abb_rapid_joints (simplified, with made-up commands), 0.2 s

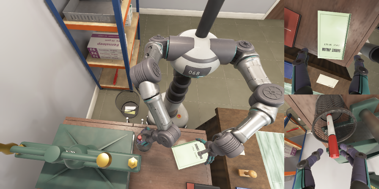R joints 117 12 35 75 109 83 -125, 405 -223 99, -5 -58 -81, 98 -17 6, 32, tips 0 -22 96, 8 21 96, -8 21 97. L joints 97 13 74 63 105 74 -113, 433 48 74, 5 -11 -99, -94 -34 -1, 83, tips 0 50 96, 8 -49 97, -8 -49 97. Torso joints 301. Camera 504 -200 700, -46 -6 -89, -10 99 -1
T_ROB_R: MoveAbsJ [117.1,12.2,34.7,74.7,109.1,82.8,-125.1], v10, fine, tool0;
T_ROB_R: g_MoveTo 32.0;
T_ROB_R: Set_thumb [0.0,-22.1,96.2];
T_ROB_R: Set_index [7.6,21.1,96.4];
T_ROB_R: Set_middle [-7.6,21.3,96.9];
T_ROB_L: MoveAbsJ [97.1,12.7,74.0,62.6,104.9,73.9,-112.6], v10, fine, tool0;
T_ROB_L: g_MoveTo 83.2;
T_ROB_L: Set_thumb [0.0,50.0,96.0];
T_ROB_L: Set_index [7.6,-49.3,96.7];
T_ROB_L: Set_middle [-7.6,-49.3,96.7];
Set_torso [301.2];

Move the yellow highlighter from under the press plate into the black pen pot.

T_ROB_R: MoveAbsJ [120.6,11.3,34.8,76.7,109.1,85.1,-123.1], v150, fine, tool0;
T_ROB_R: g_MoveTo 31.8;
T_ROB_R: Set_thumb [0.0,-21.5,96.1];
T_ROB_R: Set_index [7.6,21.2,96.4];
T_ROB_R: Set_middle [-7.6,21.2,97.0];
